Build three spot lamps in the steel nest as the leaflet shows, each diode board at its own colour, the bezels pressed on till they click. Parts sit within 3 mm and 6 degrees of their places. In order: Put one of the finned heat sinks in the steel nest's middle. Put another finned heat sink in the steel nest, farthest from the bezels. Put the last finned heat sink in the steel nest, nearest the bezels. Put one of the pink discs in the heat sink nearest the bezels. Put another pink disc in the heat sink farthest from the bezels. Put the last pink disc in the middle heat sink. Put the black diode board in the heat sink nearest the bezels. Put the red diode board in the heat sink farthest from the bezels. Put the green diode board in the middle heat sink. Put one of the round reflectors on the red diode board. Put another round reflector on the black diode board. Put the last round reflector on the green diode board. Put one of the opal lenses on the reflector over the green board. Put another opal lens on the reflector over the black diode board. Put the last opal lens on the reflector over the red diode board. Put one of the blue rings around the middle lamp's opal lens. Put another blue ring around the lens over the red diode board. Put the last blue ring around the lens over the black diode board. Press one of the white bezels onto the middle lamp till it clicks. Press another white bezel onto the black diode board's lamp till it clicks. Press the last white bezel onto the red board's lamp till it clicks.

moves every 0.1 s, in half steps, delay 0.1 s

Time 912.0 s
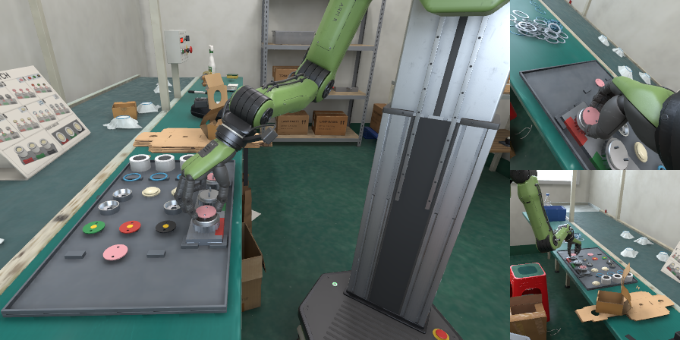C525 R477581375498600494410496456036t515520624i524572626m506571625r490541562e540529451

R500502500t500499500i500501500m500501500
Rt501498500i500503500m500502500
Rt500497500i500504500m500504500
Rt500496500i500505500m500505500
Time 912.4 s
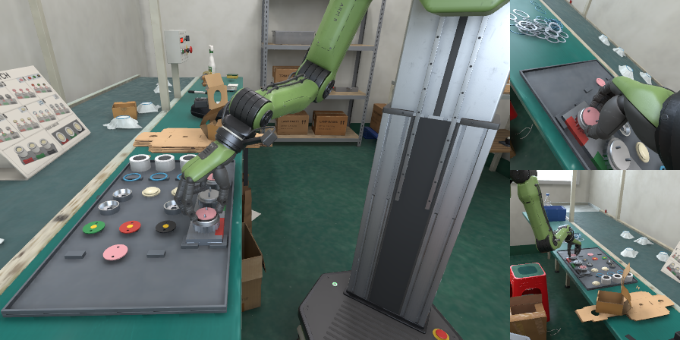C525 R477582375499600494410496456040t515518624i524574626m506573626r490541562e540529451

Rt500498500i500505500m500505500r500500502
Rr500499503
Ri500501499
Rr500499502
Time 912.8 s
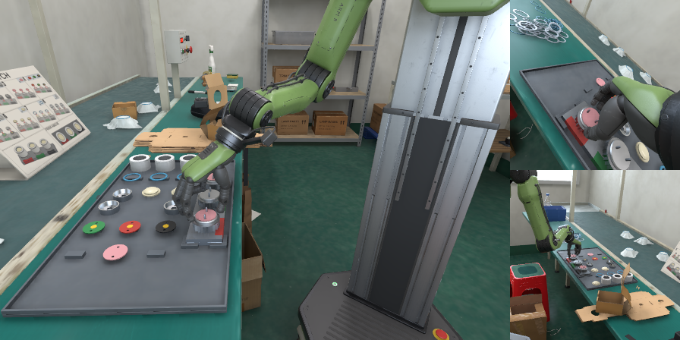C525 R477582375499600494410496456048t515515624i524579626m506578626r490540564e540529451

Rr500500501
Rr500500501
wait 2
R488472493502500502500i500499500
R473446484504502504500
R442452470504502506500
